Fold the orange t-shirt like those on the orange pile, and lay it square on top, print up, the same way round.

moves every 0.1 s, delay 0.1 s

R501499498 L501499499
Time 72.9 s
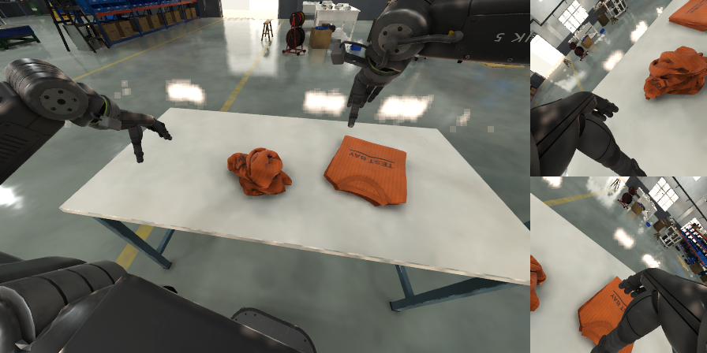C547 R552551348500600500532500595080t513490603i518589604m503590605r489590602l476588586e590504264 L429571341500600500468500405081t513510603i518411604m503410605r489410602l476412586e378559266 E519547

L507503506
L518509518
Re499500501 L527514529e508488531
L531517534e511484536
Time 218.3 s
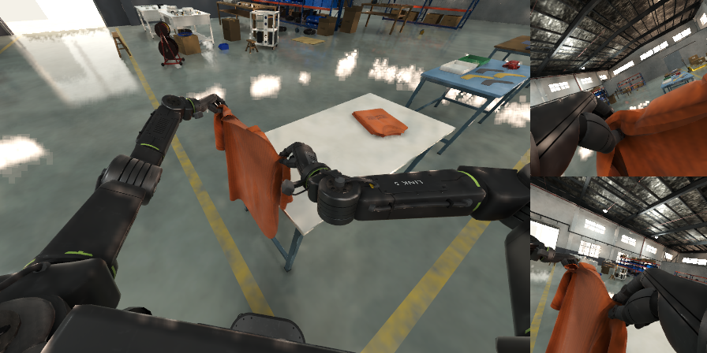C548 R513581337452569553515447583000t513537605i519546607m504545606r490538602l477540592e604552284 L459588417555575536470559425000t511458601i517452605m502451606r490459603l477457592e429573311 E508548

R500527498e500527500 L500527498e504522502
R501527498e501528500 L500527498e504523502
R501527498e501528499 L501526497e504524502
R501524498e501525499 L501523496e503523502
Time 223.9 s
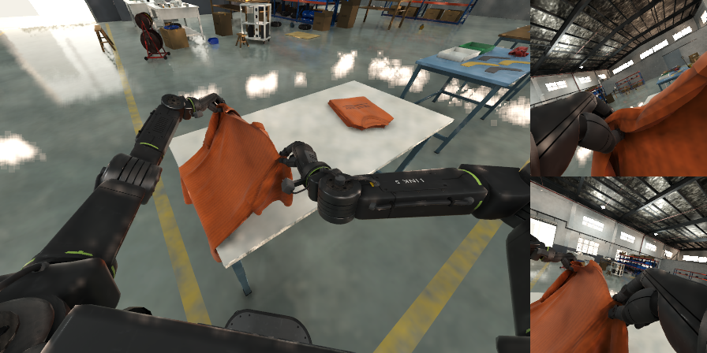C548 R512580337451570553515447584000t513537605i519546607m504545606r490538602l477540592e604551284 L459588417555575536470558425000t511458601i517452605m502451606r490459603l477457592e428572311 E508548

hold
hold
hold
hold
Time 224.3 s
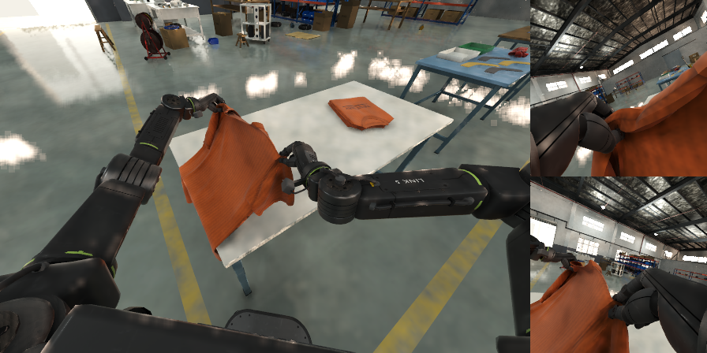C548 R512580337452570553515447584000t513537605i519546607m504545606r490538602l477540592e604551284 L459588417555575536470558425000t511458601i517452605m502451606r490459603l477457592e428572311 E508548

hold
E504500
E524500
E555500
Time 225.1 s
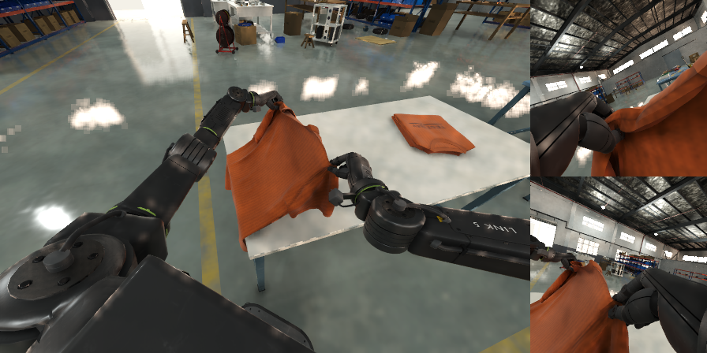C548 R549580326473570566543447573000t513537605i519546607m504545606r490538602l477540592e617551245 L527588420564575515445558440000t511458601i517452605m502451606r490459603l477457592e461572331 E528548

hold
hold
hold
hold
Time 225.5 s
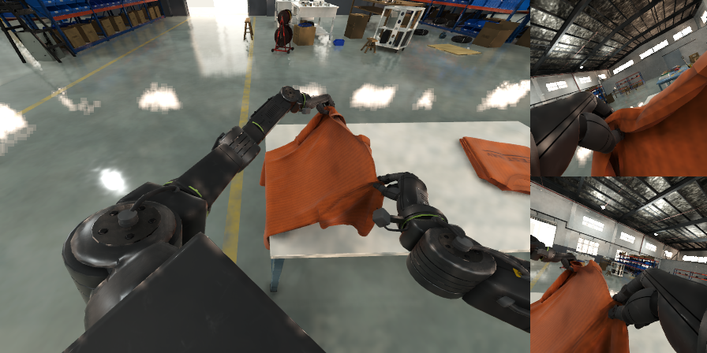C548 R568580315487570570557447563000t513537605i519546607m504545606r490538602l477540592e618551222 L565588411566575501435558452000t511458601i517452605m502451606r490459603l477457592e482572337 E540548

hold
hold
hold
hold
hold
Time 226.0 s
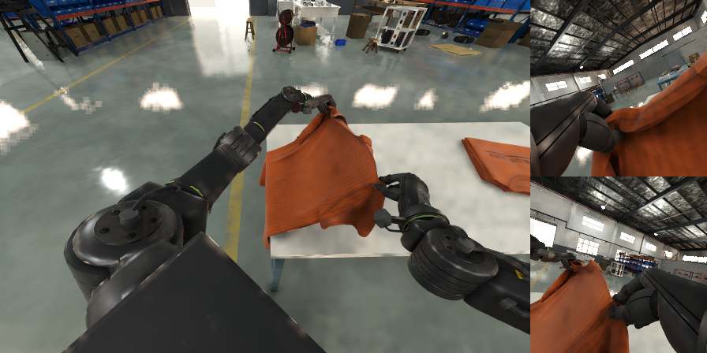C548 R568580315487570570557447563000t513537605i519546607m504545606r490538602l477540592e618551221 L565588411566575501434558452000t511458601i517452605m502451606r490459603l477457592e483572337 E540548

hold
hold
hold
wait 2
Le510503496
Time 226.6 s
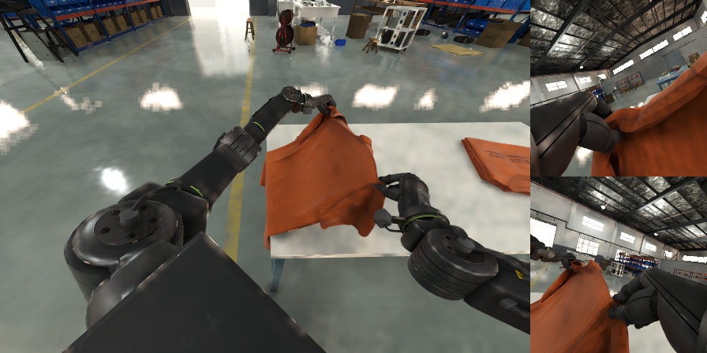C548 R568580315487570570557447563000t513537605i519546607m504545606r490538602l477540592e618551221 L565588411566575501434558452000t511458601i517452605m502451606r490459603l477457592e483572337 E540548

Le515506494
Le518506492
Le518504492
Le519501493
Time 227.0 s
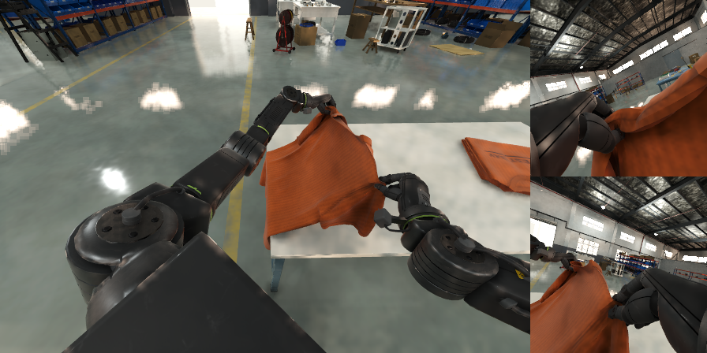C548 R568580315487570570557447563000t513537605i519546607m504545606r490538602l477540592e618551221 L565587411566575501434559452000t511458601i517452605m502451606r490459603l477457592e486574335 E540548

Le519499493
Le518497493
Le518494494
Le518492494
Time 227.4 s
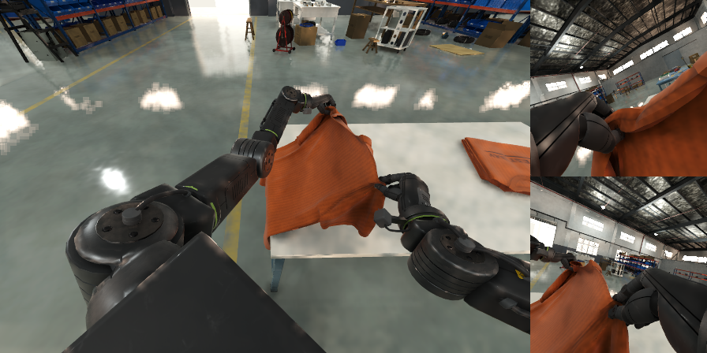C548 R568580315487570570557447563000t513537605i519546607m504545606r490538602l477540592e618551221 L565588411566575501434559452000t511458601i517452605m502451606r490459603l477457592e492575333 E540548

Le517490495
Le516488496
Le514486497
Le513484497
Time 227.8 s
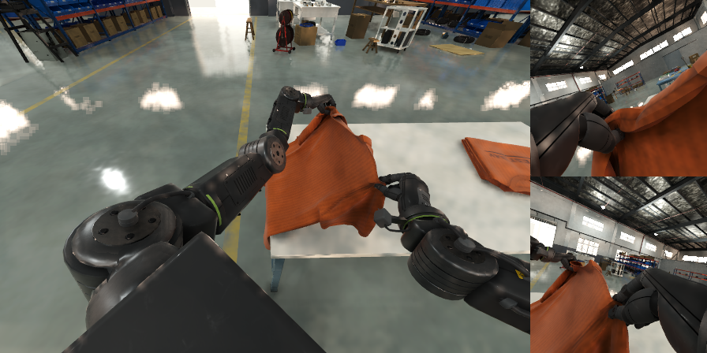C548 R568580315487570570557447563000t513537605i519546607m504545606r490538602l477540592e618551221 L565588411566575501435559452000t511458601i517452605m502451606r490459603l477457592e498573331 E540548

Le511483498
Le509483499
R503503499 L501501497
R510511499499501499500 L504506497e500491502
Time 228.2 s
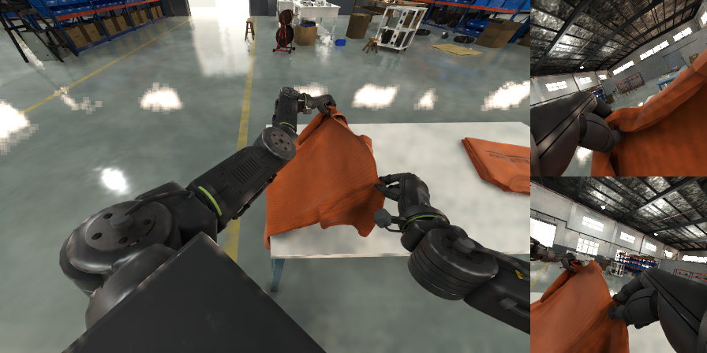C548 R568580315487570571557447563000t513537605i519546607m504545606r490538602l477540592e618551222 L565588411566575501435559452000t511458601i517452605m502451606r490459603l477457592e503568329 E540548

R518520498498502499500 L507511497501500502500
R522524498497502499500 L509513497
R522526498497502499500 L508513497501499502500
R523525499497502499500e502507490 L507514497
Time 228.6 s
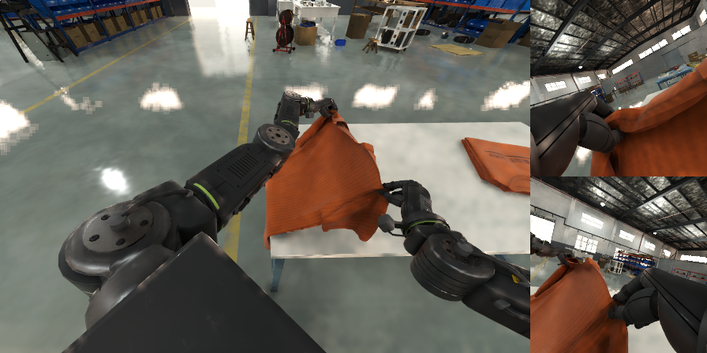C548 R574587315489572569558448563000t513537605i519546607m504545606r490538602l477540592e619554219 L568592411565576502434558453000t511458601i517452605m502451606r490459603l477457592e503566330 E540548

R522525499497502499500 L508514498501499501500
R523525499497502498500 L507514496501499501500e474496516
R518521498 L505510495e485498508
R511513498498501499500
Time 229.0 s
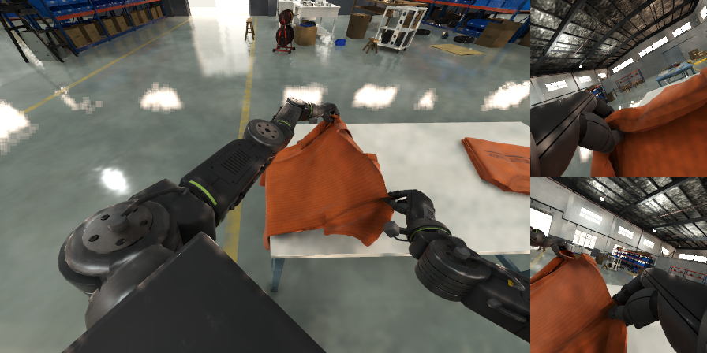C548 R582596315492574566558450564000t513537605i519546607m504545606r490538602l477540592e619557215 L571597411564577503433558453000t511458601i517452605m502451606r490459603l477457592e497566333 E540548

L500501495
hold
hold
hold
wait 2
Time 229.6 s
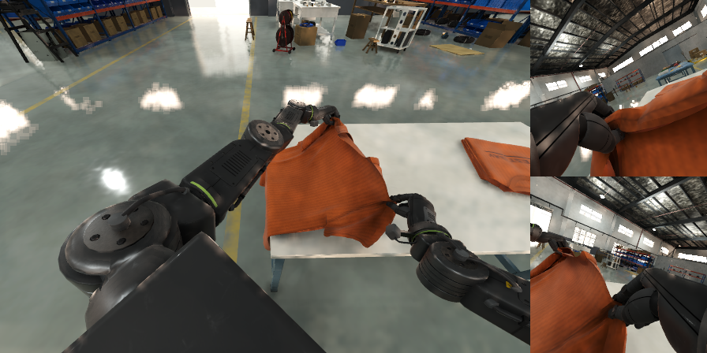C548 R584599315492575566559450564000t513537605i519546607m504545606r490538602l477540592e620558214 L572599410564577503433557452000t511458601i517452605m502451606r490459603l477457592e496566334 E540548

hold
hold
B503496500
B511487500
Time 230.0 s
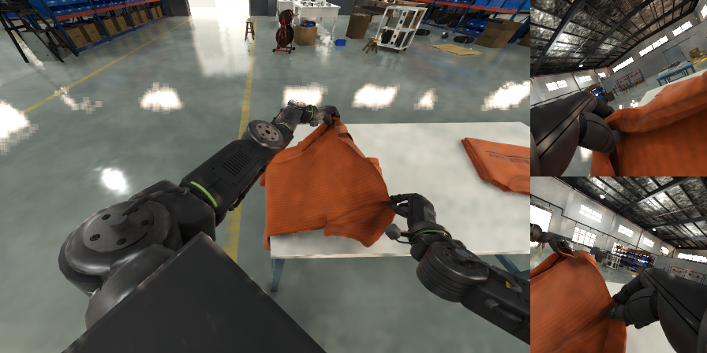C548 R584599315492575566559450564000t513537605i519546607m504545606r490538602l477540592e620558214 L572599410564577503433557452000t511458601i517452605m502451606r490459603l477457592e496566334 E540548

B520476500
B528467501
B535459501
B539454500
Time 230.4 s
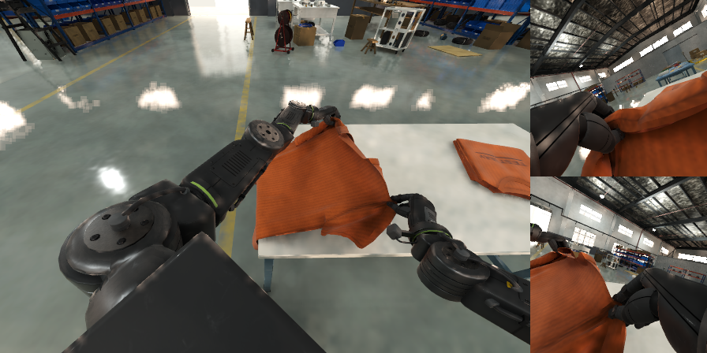C547 R585599315493575565559450564000t513537605i519546607m504545606r490538602l477540592e618558213 L573599410564577503433557452000t511458601i517452605m502451606r490459603l477457592e495566334 E540548

B539453500
B537456501
B533462501
B526470500
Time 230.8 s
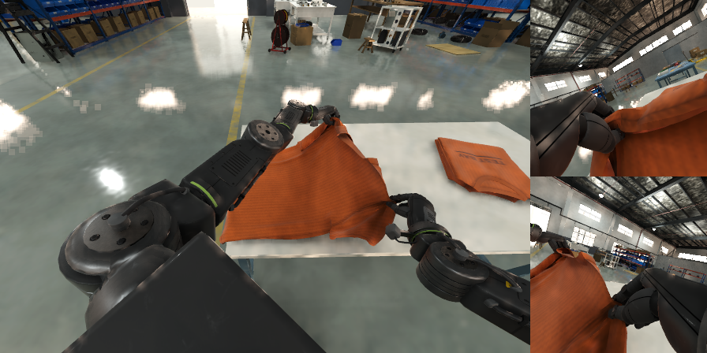C547 R584599315492575566559450564000t513537605i519546607m504545606r490538602l477540592e616558214 L571599410564577503433557452000t511458601i517452605m502451606r490459603l477457592e492566334 E540548

B517479500
B508490500
hold
hold
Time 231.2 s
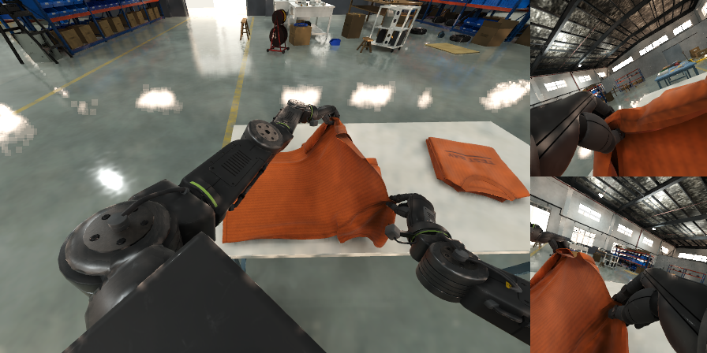C548 R583599314492575566559450564000t513537605i519546607m504545606r490538602l477540592e618558214 L571599410564577503433557452000t511458601i517452605m502451606r490459603l477457592e494566334 E540548

hold
hold
hold
hold
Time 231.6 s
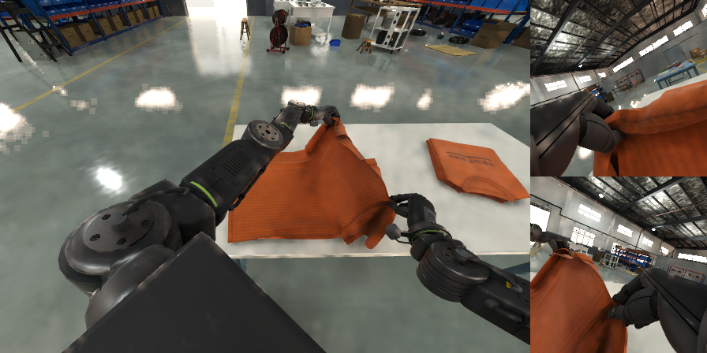C548 R584599315493575566559450564000t513537605i519546607m504545606r490538602l477540592e620558214 L572599410564577503433557452000t511458601i517452605m502451606r490459603l477457592e496566334 E540548

hold
hold
hold
hold
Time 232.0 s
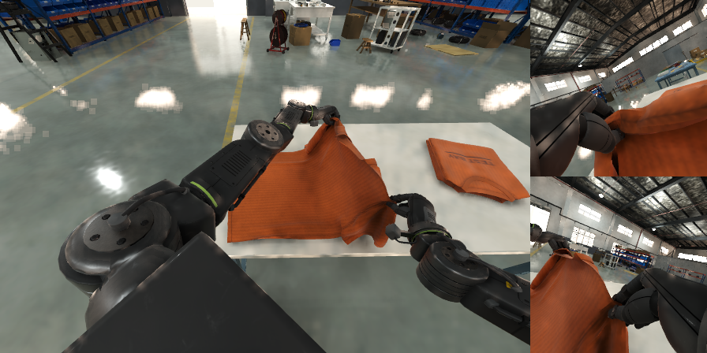C548 R584599315493575566559450564000t513537605i519546607m504545606r490538602l477540592e620558214 L572599410564577503433557452000t511458601i517452605m502451606r490459603l477457592e496566334 E540548

hold
hold
hold
hold
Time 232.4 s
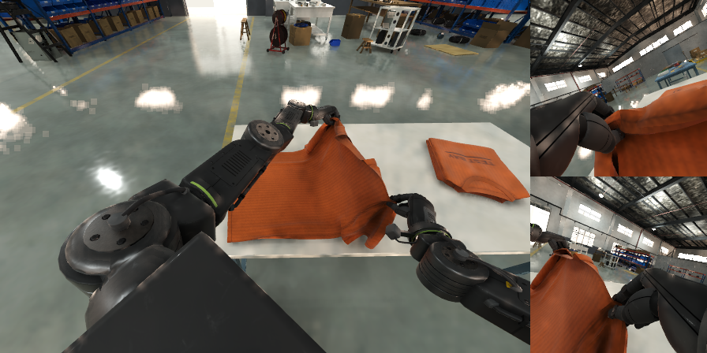C548 R584599315492575566559450564000t513537605i519546607m504545606r490538602l477540592e620558214 L572599410564577503433557452000t511458601i517452605m502451606r490459603l477457592e496566334 E540548

hold
hold
hold
hold
hold
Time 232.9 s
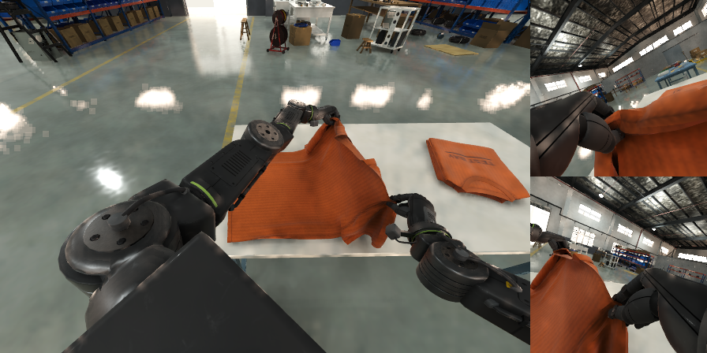C548 R584599315492575566559450564000t513537605i519546607m504545606r490538602l477540592e620558214 L572599410564577503433557452000t511458601i517452605m502451606r490459603l477457592e496566334 E540548

hold
hold
hold
hold
hold
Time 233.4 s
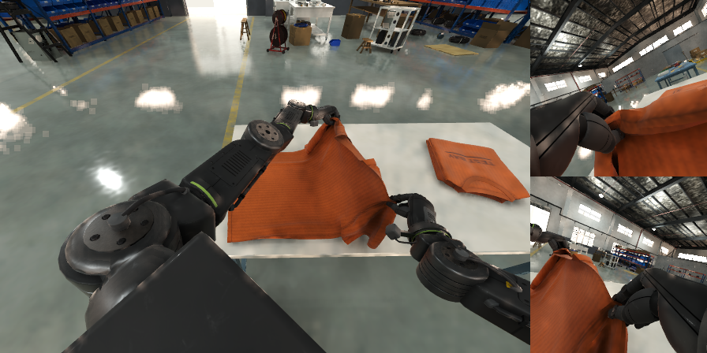C548 R584599315492575566559450564000t513537605i519546607m504545606r490538602l477540592e620558214 L572599410564577503433557452000t511458601i517452605m502451606r490459603l477457592e496566334 E540548

hold
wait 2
L498499496
R499504499e500505501 L498503496e500505500
R499512499e500512501 L498511496e499512501
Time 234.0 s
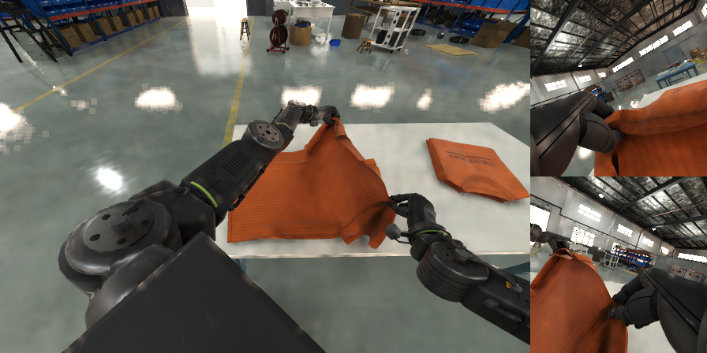C548 R584599315492575566559450564000t513537605i519546607m504545606r490538602l477540592e620558214 L572599410564577503433557452000t511458601i517452605m502451606r490459603l477457592e496566333 E540548

R500521499e500521501 L498521497e497519502
R500528499e500527501 L498528497e497526501
R500530499e500530500 L499529497e498528501
R499529499e500529501 L499528497e500528500
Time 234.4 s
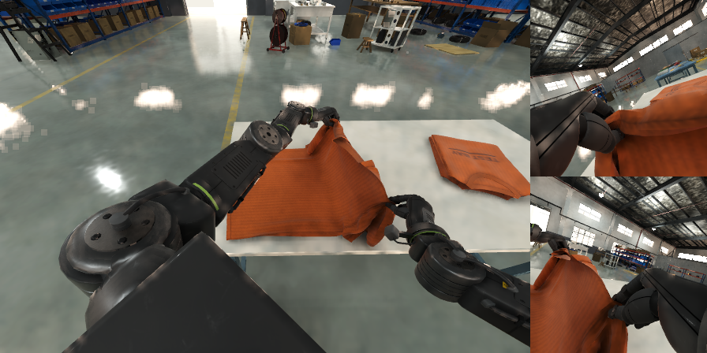C548 R584600315492575565559450564000t513537605i519546607m504545606r490538602l477540592e620558214 L572600410564577503433557452000t511458601i517452605m502451606r490459603l477457592e496565334 E540548

R499527499e500528501 L499526497e500528500
R499525499e500527500 L498524497e501527500
R499520499e500524500 L498519497e503525499
R499512499e500515500 L498511497e503517499
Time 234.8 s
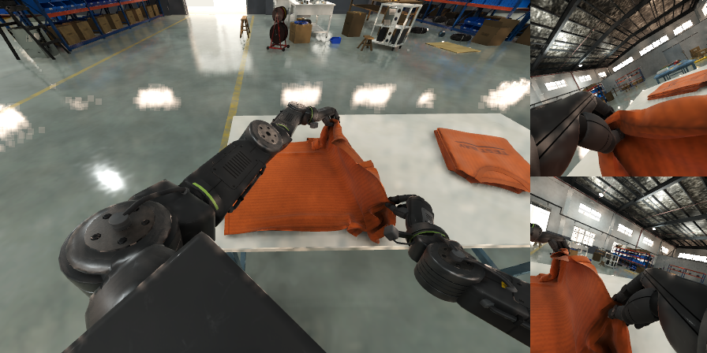C548 R584600315492575566559450564000t513537605i519546607m504545606r490538602l477540592e619558214 L572600410564577503434557452000t511458601i517452605m502451606r490459603l477457592e496565334 E540548

L499504497e502508499
R500500498
hold
hold
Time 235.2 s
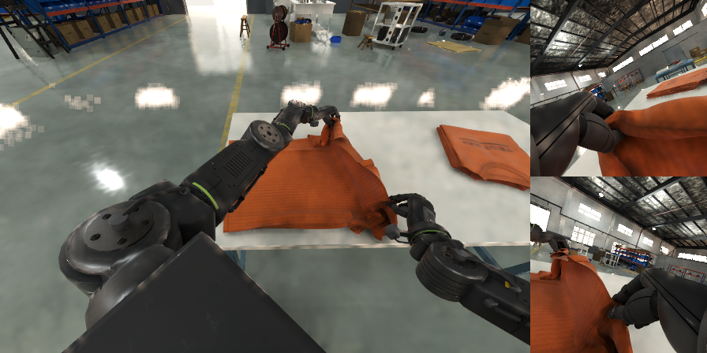C548 R584599315492575566559450564000t513537605i519546607m504545606r490538602l477540592e620559214 L572599410564577503433557452000t511458601i517452605m502451606r490459603l477457592e496566334 E540548

hold
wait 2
R499499499 B502498500
B510491500
L499499497 B522481500
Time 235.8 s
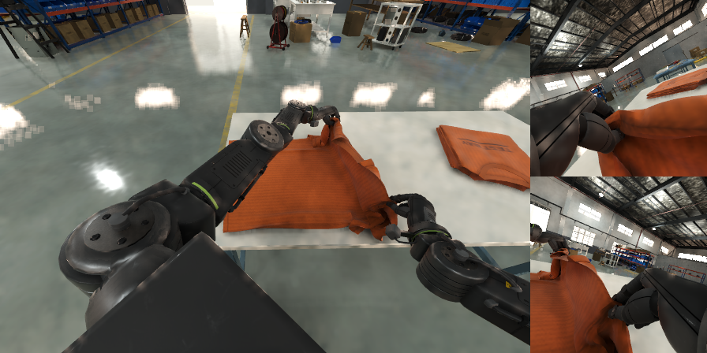C547 R585599315493575566558450564000t513537605i519546607m504545606r490538602l477540592e620559214 L572599410564577503434558452000t511458601i517452605m502451606r490459603l477457592e496566334 E540548

B533472500
B537469500
B533472500
B523480500
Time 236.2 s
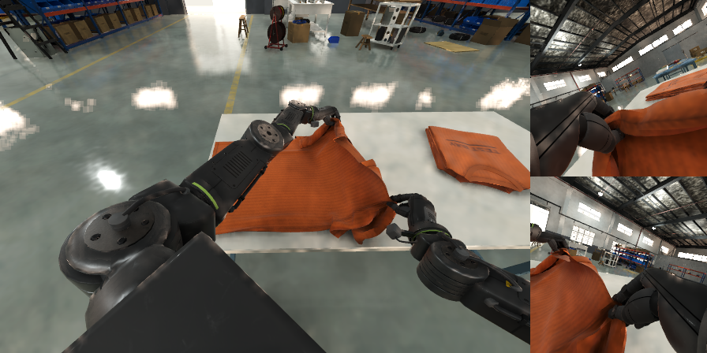C548 R584600315492575565559451564000t513537605i519546607m504545606r490538602l477540592e616559213 L572600410563577503433557452000t511458601i517452605m502451606r490459603l477457592e493566333 E540548

B511491500
hold
hold
hold
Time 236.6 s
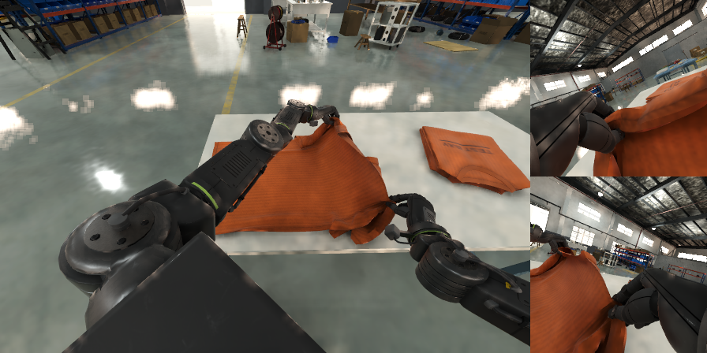C548 R584599314493575566558450564000t513537605i519546607m504545606r490538602l477540592e620558214 L571599411564577503434558452000t511458601i517452605m502451606r490459603l477457592e496566334 E540548

hold
hold
hold
hold
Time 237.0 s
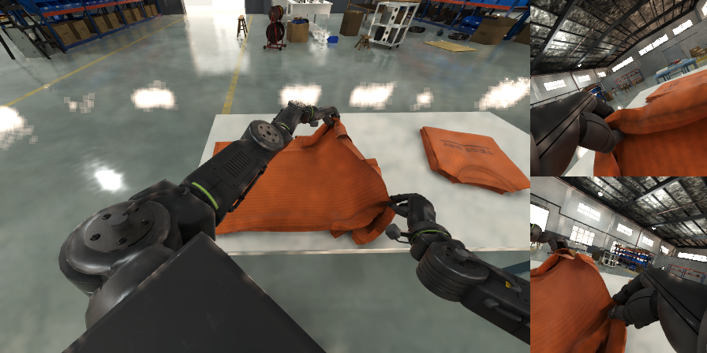C548 R584599315492575565559450564000t513537605i519546607m504545606r490538602l477540592e619559214 L572599410564577503433557452000t511458601i517452605m502451606r490459603l477457592e496566334 E540548

hold
hold
hold
hold
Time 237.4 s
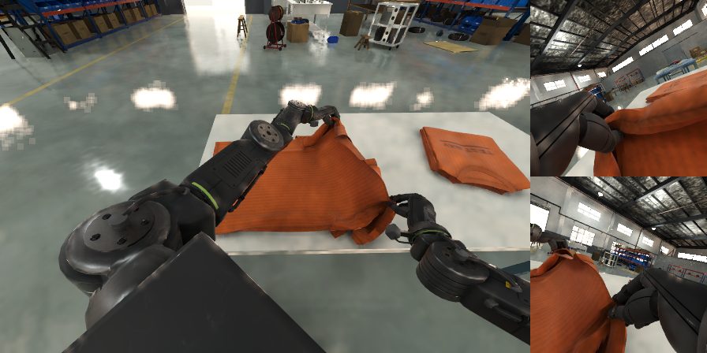C548 R584599315492575566559450564000t513537605i519546607m504545606r490538602l477540592e620559214 L572599410564577503433557452000t511458601i517452605m502451606r490459603l477457592e496566334 E540548

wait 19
R499501499 L498501497
R499508499e500509501 L498508497e500509500
R500517499e500518501 L498516497e500518500
R500524499e500525500 L499523497e500525500
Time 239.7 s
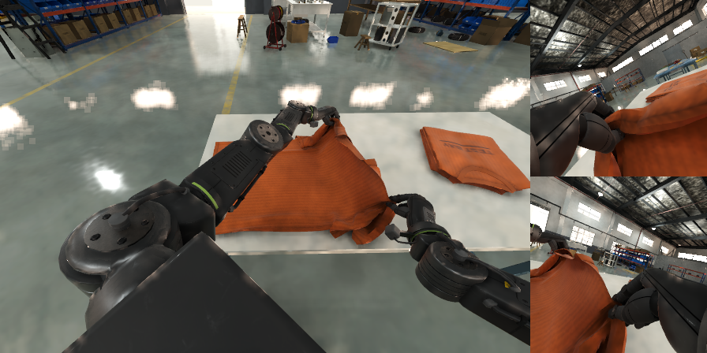C547 R584599315492575566559450564000t513537605i519546607m504545606r490538602l477540592e620559214 L572600410564577504433557452000t511458601i517452605m502451606r490459603l477457592e496567334 E540548

R500523499e500525500 L499522497e500525500
R499518499e500520500 L499517497e500520500
L498508497e500511500
Le500505500
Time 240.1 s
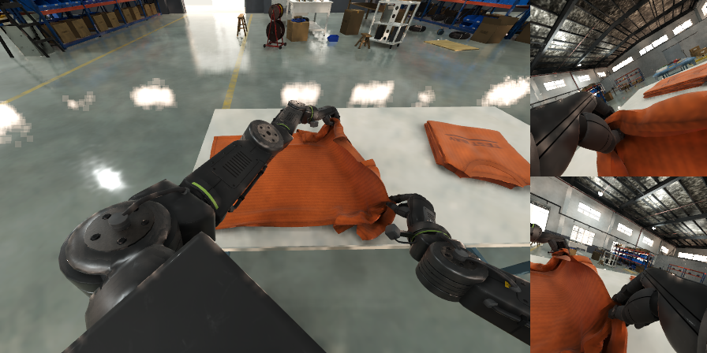C548 R584599315492575565559450564000t513537605i519546607m504545606r490538602l477540592e619559214 L572599410564577503433557452000t511458601i517452605m502451606r490459603l477457592e496566334 E540548

hold
hold
hold
hold
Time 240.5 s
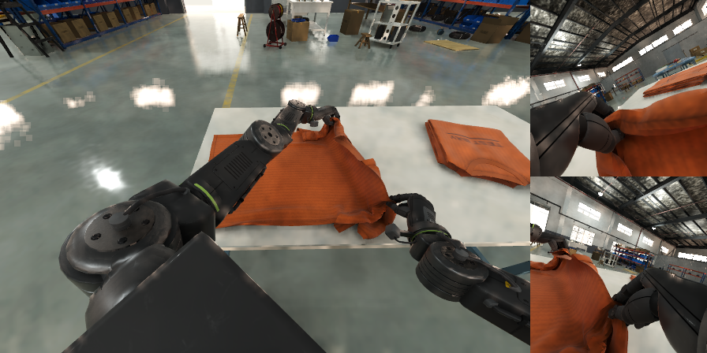C548 R584599315492575566559450564000t513537605i519546607m504545606r490538602l477540592e620559214 L572599410564577503433557452000t511458601i517452605m502451606r490459603l477457592e496567334 E540548

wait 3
R503505499497503499500 L503505497501494500500
R506511500493507497500 L506511496503489501500e540530467
R508516500491509496500 L509517495504485501500e541533461
R508517500490510496500 L509518495504483502500e530527468
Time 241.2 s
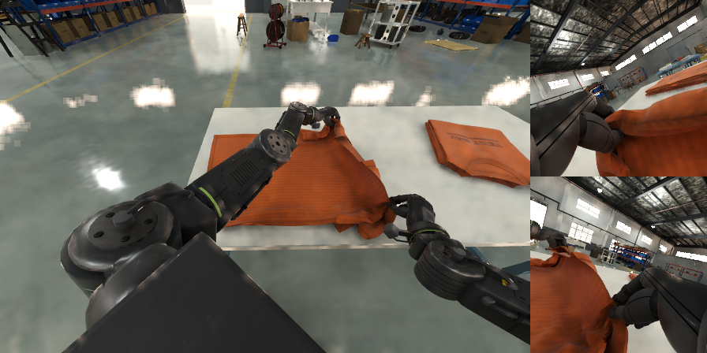C548 R586601315496577563560452564000t513537605i519546607m504545606r490538602l477540592e620559215 L573601410563577508436558450000t511458601i517452605m502451606r490459603l477457592e503572328 E540548

R507517500491510496500 L507518496503485502500e516523476
R505517500491510496500 L507517497503487502500i499522489e508518484
R504517500491510496500 L506518497503489502500e503516490
R504516500491510496500 L506518498503491502500e499512493
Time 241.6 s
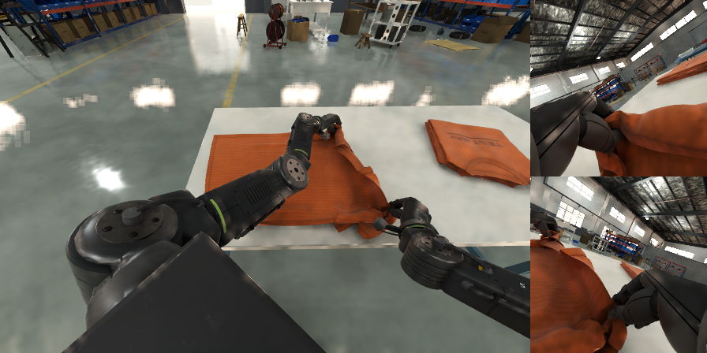C547 R588607315506584554565456561000t513537605i519546607m504545606r490538602l477540592e618559222 L576607410559578522444559441000t511458601i517452606m502451606r490459603l477457592e511581319 E540548

R502511500494507497500 L504512498502494501500
Ri496474487 L501505498
R499501499
hold
